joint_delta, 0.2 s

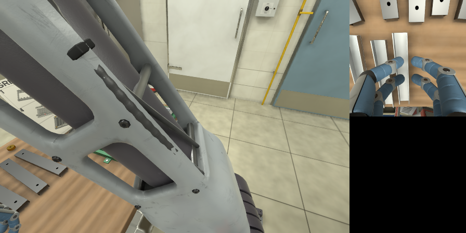R joints -41 24 116 0 40 108, 652 317 90, 0 0 -100, 38 -92 0, 12, tips 19 -14 146, 18 14 146, -18 14 147, -18 -14 146. Torso joints 392. Base. Camera 277 126 535, 53 -58 -62, -74 -67 0

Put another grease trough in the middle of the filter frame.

R500510505502484498501t500500500i500500500m500500500r500500500 B500500500
